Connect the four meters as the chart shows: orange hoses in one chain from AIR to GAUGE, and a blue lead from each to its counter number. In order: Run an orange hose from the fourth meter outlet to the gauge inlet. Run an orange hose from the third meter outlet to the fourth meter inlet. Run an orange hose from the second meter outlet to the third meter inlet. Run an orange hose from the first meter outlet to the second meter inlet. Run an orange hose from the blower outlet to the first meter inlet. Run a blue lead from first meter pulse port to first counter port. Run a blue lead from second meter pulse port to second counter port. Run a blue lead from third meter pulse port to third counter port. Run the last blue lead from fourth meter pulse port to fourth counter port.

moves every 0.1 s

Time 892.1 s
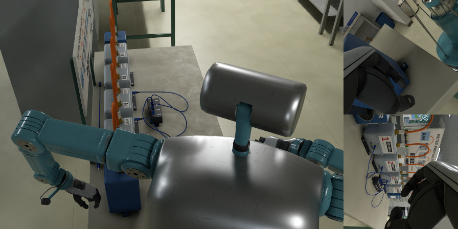C539 R577737500495566575405474517013t518528606i517567607m507544574e659707416 L420785477507599512400507500009t515470624i515436626m506456575e403674449

L483500550513500501500
L489500552513498502500
L492500553513496503500
L495501553514495503500
L495501552516495503500
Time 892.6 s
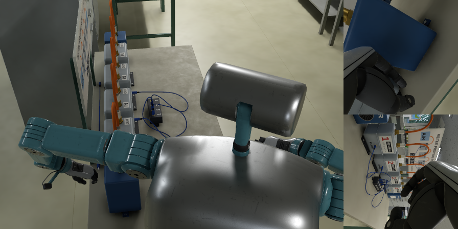C539 R577736500495566575405474517013t518528606i517567607m507544574e659707416 L415785505503593536400504496009t515470624i515436626m506456575e404682452

L495501552517494504500
L495501552518494504500
L496502552518494504500
L496502549518494503500
L497501531512496502500
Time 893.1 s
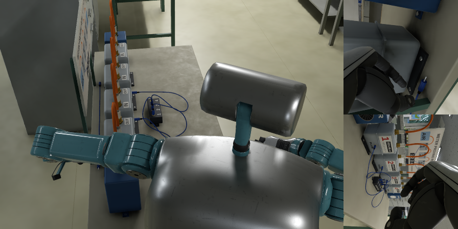C539 R577737500495567575405474517013t518528606i517567607m507544574e659707416 L411785532492578562401501487009t515470624i515436626m506456575e408693458

L498501511
hold
L500500499
L501502500
L507516505500500501500
